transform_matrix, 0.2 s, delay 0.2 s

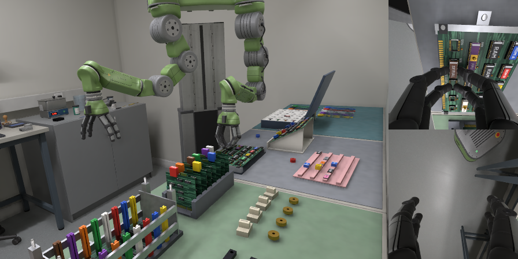R 227 -519 140, 0 0 -100, 57 82 0, 126, tips 18 -74 147, 18 74 147, -18 74 147, -18 -74 147. L 272 6 46, 10 -10 -99, 72 70 0, 12, tips 18 14 147, 18 -14 147, -18 -9 145, -18 8 144. Base. Camera 1348 -353 425, -95 19 -26, 21 98 -6
right matrix: -0.821 0.572 -0.003 0.227 0.572 0.821 0.002 -0.519 0.004 0.000 -1.000 0.140; gripper: 0.126; thumb: 0.018 -0.074 0.147; index: 0.018 0.074 0.147; middle: -0.018 0.074 0.147; ring: -0.018 -0.074 0.147
left matrix: -0.691 0.716 0.097 0.272 0.709 0.698 -0.099 0.006 -0.139 0.000 -0.990 0.046; gripper: 0.012; thumb: 0.018 0.014 0.147; index: 0.018 -0.014 0.147; middle: -0.018 -0.009 0.145; ring: -0.018 0.008 0.144
base: 0.000 0.000 0.000

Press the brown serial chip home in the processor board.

right matrix: -0.821 0.571 -0.004 0.228 0.571 0.821 0.001 -0.519 0.004 -0.001 -1.000 0.140
left matrix: -0.692 0.716 0.097 0.272 0.709 0.698 -0.099 0.006 -0.139 0.000 -0.990 0.042; gripper: 0.010; middle: -0.018 -0.008 0.145
